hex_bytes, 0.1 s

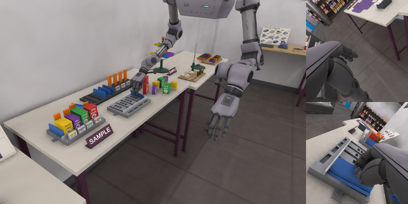R -79 600 1255, -8 97 -22, -52 -23 -83, 0, tips 17 58 116, 23 72 127, 5 67 128, -12 43 55, -28 40 51. L 258 438 624, 0 100 0, 66 0 75, 96, tips 15 12 123, 26 -105 124, 5 -106 125, -16 -106 122, -40 -102 103. Base. Camera 660, 2 47 88, 100 -4 0

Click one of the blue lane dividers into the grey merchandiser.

7FB8088027F2829815FFF800800800800800800800800800800800800800800800800800800800800800000800800800800800800800800800800800800800800800800800800
